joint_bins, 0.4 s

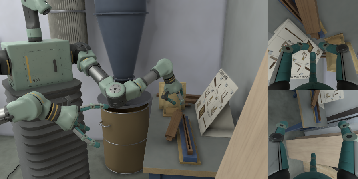R joints 62 35 -68 113 -117 51 -142, 492 46 220, 21 83 -51, 89 6 45, 142, tips 0 -82 147, 71 41 147, -71 41 147. L joints 64 -4 68 101 -34 -102 -15, 428 588 161, 3 47 -88, -76 -56 -32, 28, tips 0 26 144, 17 -12 143, -16 -11 142. Torso joints 363. Base. Camera 1173 -295 600, -75 58 -31, 62 79 -2

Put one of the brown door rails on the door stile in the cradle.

128 128 128 128 128 128 128 255 128 128 128 128 128 128 128 128 128 106 137 112 145 159 144 81 87 128 137 132 138 122 132 118 121 133 128 128 128 128
